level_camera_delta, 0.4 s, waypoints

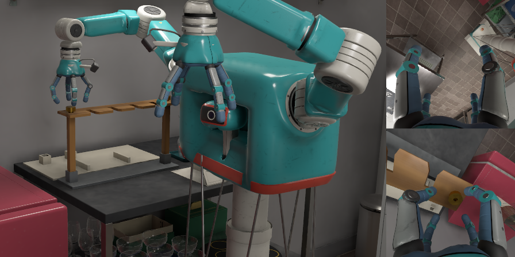R -364 382 1950, 1 100 0, -94 1 -35, 71, tips 0 -42 123, 41 0 123, 0 42 123, -42 0 123. L 13 220 1086, 0 100 0, -53 0 85, 126, tips 0 73 123, 73 0 123, 0 -73 123, -73 0 123. Base. Camera 656, 1 23 97, 100 -3 0

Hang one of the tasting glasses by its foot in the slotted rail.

R499477546499427500502t500499500i501500500m500501500r499500500 L500500500500500500500 B500500500
